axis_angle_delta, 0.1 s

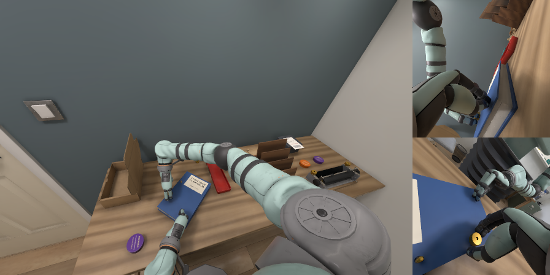R 470 -146 47, 0 0 -100, -87 50 0, 28, tips 13 19 105, 20 60 105, 5 60 105. L 353 -143 41, 63 -29 -72, -33 73 -59, 0, tips 10 -39 103, 18 -41 105, 3 -42 106. Base. Camera 109 -53 645, 62 -49 -61, -59 -81 5

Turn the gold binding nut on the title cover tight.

right position: 0.0 0.0 0.0; gripper: 2.7; thumb: 0.0 0.3 0.0; index: 0.0 -0.2 0.0; middle: 0.0 -0.3 0.0
left position: 0.0 0.1 -0.3; rotation: 0.77 0.56 0.31 0.3; thumb: 0.3 -0.2 0.0; index: -0.1 0.5 -0.2; middle: 0.1 0.5 -0.3
base: 0.0 0.0 0.0
